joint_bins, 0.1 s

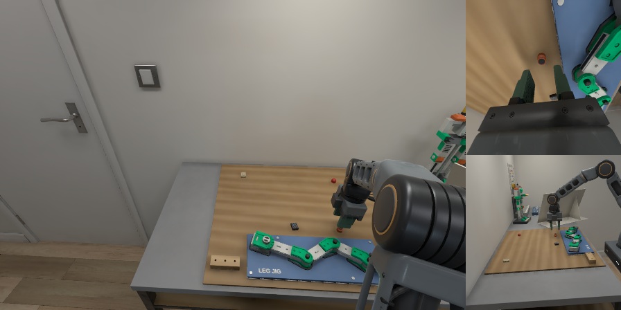R joints 19 23 100 0 57 -104, 491 -149 72, -1 0 -100, -100 9 1, 36. Torso joints 356. Base. Camera 28 172 622, 82 6 -57, 7 -100 0

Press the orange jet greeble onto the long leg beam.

128 130 129 128 125 128 99 128 128 128 128
